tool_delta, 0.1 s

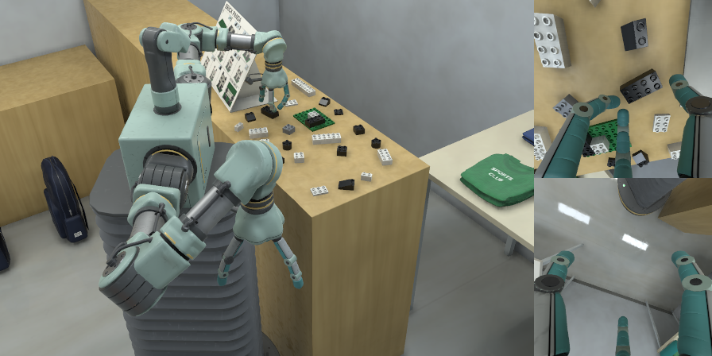R -50 802 805, 0 100 0, 91 0 41, 142, tips 0 -82 147, 71 41 147, -71 41 147. L -22 1049 1849, 0 100 0, -66 0 75, 55, tips 0 78 147, 12 -7 147, -12 -7 147. Base. Camera 2048, -3 59 80, 100 5 0

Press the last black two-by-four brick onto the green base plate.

R500500500 L500499500500500499499t500500500i500500500m499499500 B500500500
